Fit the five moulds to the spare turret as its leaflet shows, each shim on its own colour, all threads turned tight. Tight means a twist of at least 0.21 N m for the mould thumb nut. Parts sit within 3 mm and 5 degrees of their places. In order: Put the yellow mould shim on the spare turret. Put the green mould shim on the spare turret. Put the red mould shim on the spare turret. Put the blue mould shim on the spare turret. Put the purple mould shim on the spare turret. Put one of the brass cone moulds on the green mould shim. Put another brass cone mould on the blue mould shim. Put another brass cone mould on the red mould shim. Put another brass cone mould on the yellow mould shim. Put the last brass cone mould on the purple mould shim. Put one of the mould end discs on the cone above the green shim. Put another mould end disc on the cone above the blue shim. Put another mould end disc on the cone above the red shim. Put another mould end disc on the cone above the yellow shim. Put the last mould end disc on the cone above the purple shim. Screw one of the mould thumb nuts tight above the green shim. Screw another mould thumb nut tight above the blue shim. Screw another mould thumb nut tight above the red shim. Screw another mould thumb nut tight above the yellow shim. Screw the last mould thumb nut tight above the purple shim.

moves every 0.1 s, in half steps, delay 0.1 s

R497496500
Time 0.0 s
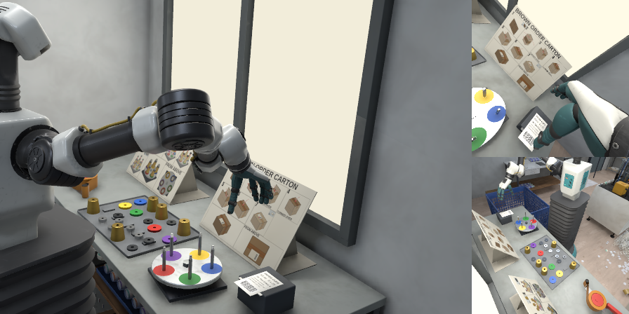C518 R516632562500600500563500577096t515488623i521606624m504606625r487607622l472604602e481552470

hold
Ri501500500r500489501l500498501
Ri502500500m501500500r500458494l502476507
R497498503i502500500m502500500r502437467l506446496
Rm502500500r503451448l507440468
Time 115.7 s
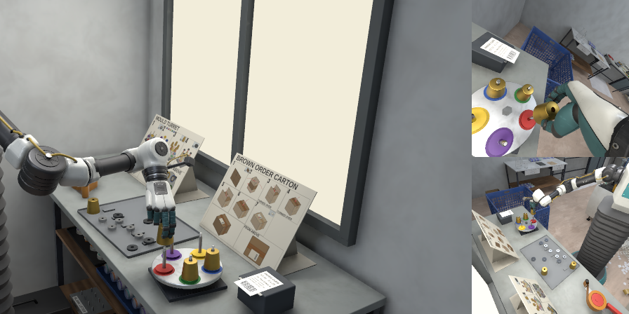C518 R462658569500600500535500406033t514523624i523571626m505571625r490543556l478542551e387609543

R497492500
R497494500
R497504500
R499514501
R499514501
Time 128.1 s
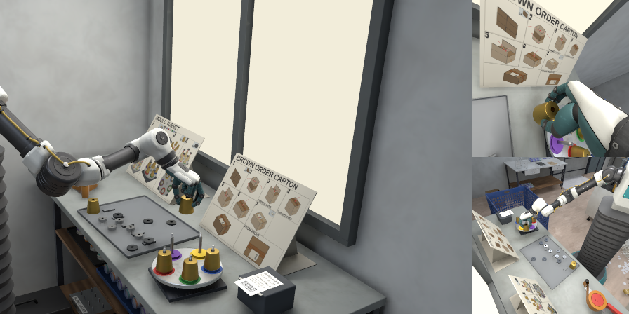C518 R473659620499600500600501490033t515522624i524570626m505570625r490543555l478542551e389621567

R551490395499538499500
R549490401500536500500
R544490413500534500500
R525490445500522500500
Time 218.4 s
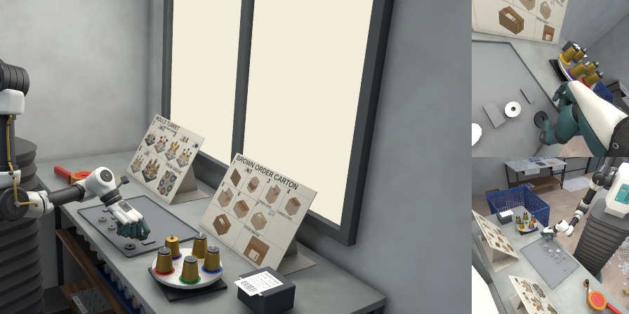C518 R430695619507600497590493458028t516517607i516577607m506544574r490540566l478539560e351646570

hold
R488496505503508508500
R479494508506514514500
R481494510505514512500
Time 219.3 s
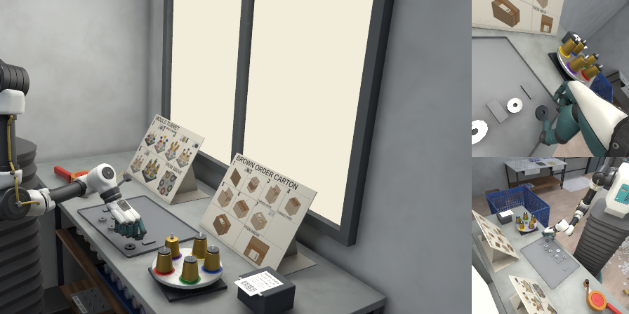C518 R426695620500600500587500451028t516517607i516577607m506544574r490540566l478539560e351646572

R501526501
R500522503
R499518501
R499514501
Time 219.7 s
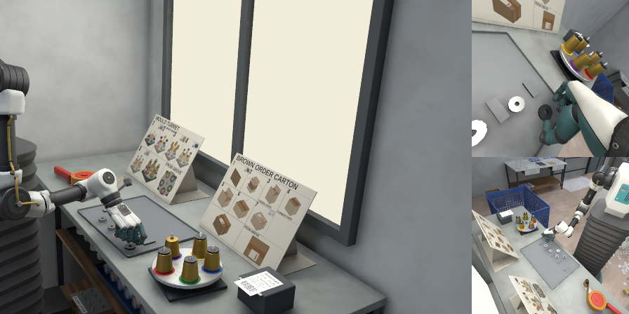C518 R427699620500600500587500451028t516517607i516577607m506544574r490540566l478539560e351646572

R499510501
R499510501
R499512501
R499510501
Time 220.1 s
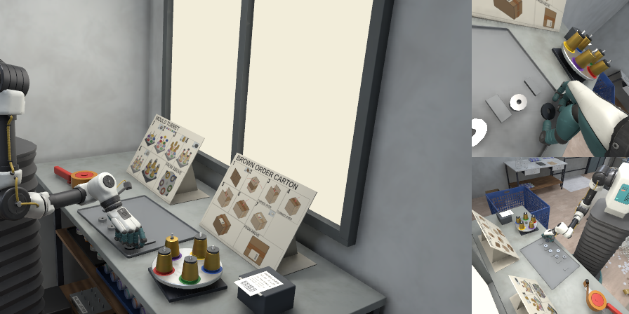C518 R427703620500600500587500451028t516517607i516577607m506544574r490540566l478539560e350647573

R499506501
hold
hold
R499500501t501505500i501495501
hold
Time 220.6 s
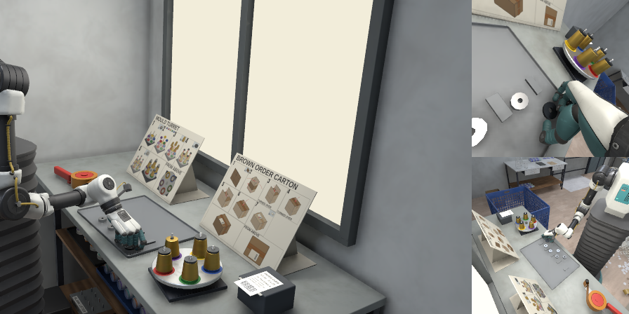C518 R427704620500600500587500451028t516517607i516577607m506544574r490540566l478539560e350647573

hold
Rt500502500i500495501
hold
Rt499500500i500495500
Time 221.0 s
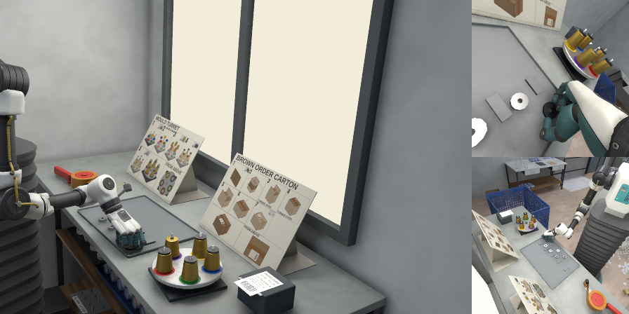C518 R427704620500600500587500451020t517522607i517571608m506544574r490540566l478539560e350647573

Rt499499499i500499499
Rt500502498i500497498m500500497r500501498l501500498
Rt501506498i501495498r500500497
Rm500500497r500500497l501500497
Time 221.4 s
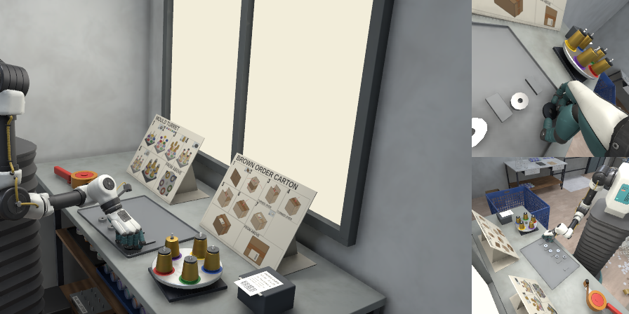C518 R427704620500600500587500451019t516522606i517568607m506544573r490540565l479539559e350647573

Rt501507499i501492499m500500497r500500497
Rt501507498i501492498m500500497r500500497l500500498
R499496501m500500497r500500497l500500498
R499490501m500500497r500500497l500500498
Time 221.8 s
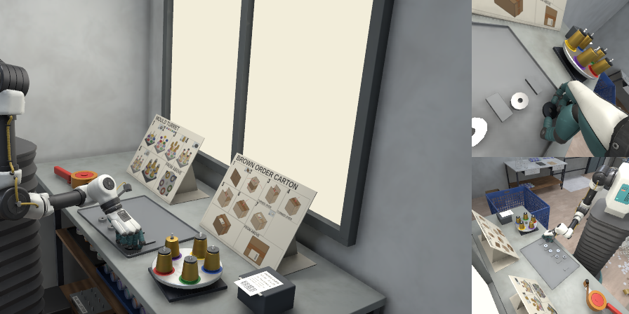C518 R427704620500600500587500451018t517523607i517568607m506544569r490540562l479540556e350647573

R499482501t501506498i501493498m500500497r500501497l500501498
R500474503t501503499i501496499m500500497r500501497l500501498
R500464503t500503499m500500497l500501498
R499452501m500501498r500501499l500501498
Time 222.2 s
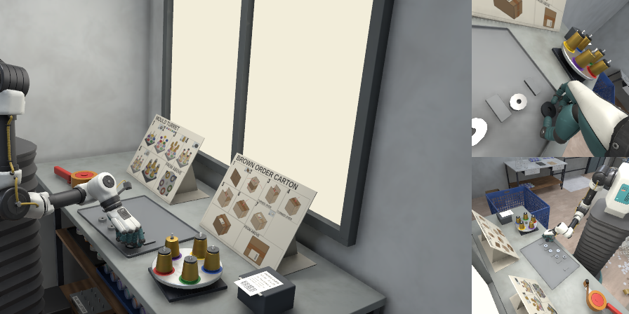C518 R427701620500600500587500451017t518524607i517568608m506544565r490541558l478541553e351646572

R503432500
R510412498499502499500
R525400496i500495498r499501499
R541400494500502500500t500504498i500494498
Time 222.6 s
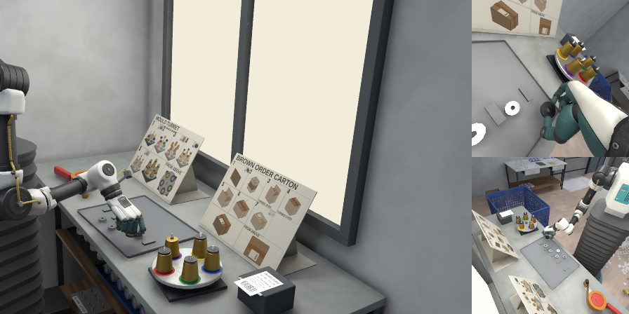C518 R428689619500600500587500450017t517524607i518568608m506545564r490541557l478541551e353646570

R559408488500504500500m500500499r500501499
R574420483t500505497i501493497r500501499
R588436480500504500500t500506497i501492496
R596450476
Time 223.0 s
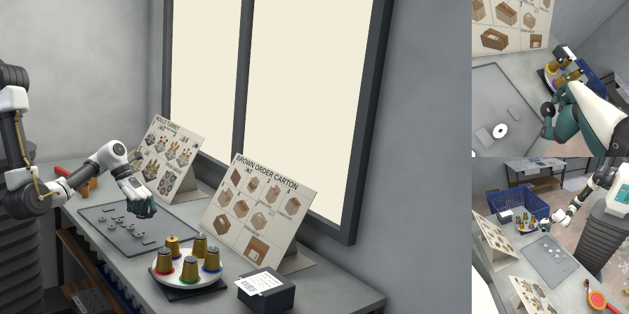C518 R440670616500600500586500448017t517524607i517568608m506545563r490543556l478541551e378636562

R602462476500504500500
R604472477499504499500
R601480478499504499500
R595486478500504500500
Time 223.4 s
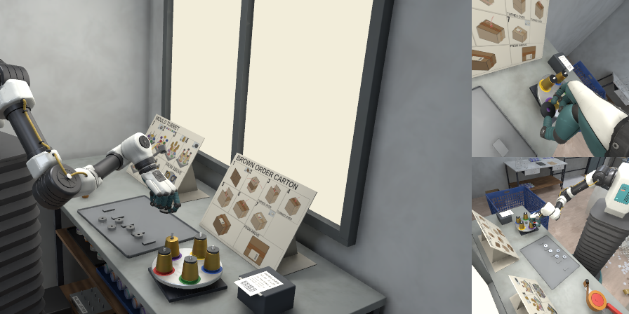C518 R458664612500600500584500446017t517524607i517568608m506545563r490543556l478541551e393624557

R573490482
R538494491
R510498498
hold
